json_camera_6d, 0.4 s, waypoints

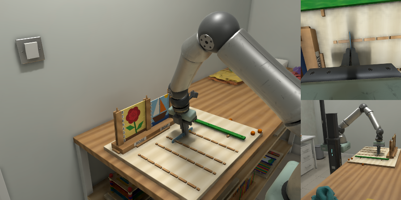R 152 136 1063, 21 80 57, 73 26 -63, 3. Base. Camera 593, -2 -92 -40
{"arm": {"position": [0.152, 0.136, 1.063], "rotation": [0.653, -0.545, 0.526, 0.729, 0.264, -0.631], "gripper": 0.003}, "base": [0.000, 0.000, 0.000]}

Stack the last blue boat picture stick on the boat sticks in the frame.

{"arm": {"position": [0.144, 0.075, 1.042], "rotation": [0.651, -0.545, 0.528, 0.731, 0.264, -0.630], "gripper": 0.000}, "base": [0.000, 0.000, 0.000]}
